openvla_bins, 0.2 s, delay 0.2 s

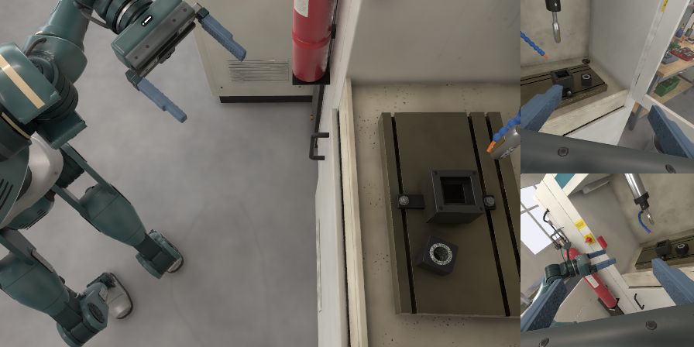R -328 43 389, 84 -49 22, 51 86 -5, 110. L -70 -125 551, 75 66 1, -65 74 -18, 110. Camera 1669, -7 -39 -92

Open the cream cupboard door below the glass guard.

128 128 128 128 128 128 255 143 134 145 132 119 144 255
